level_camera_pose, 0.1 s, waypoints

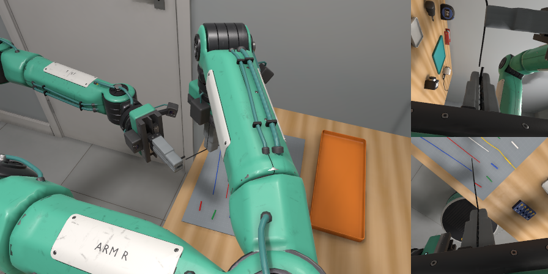R 17 490 447, -6 100 -5, 58 -1 -82, 1. L -51 493 399, 61 0 -79, 0 -100 0, 3. Camera 1506, 1 73 69, 100 -1 0
R504622362494600495558499418001 L487623350561500421500400500003

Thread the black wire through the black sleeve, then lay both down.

R504623362493600494558500419003 L487623350562500422500400501005
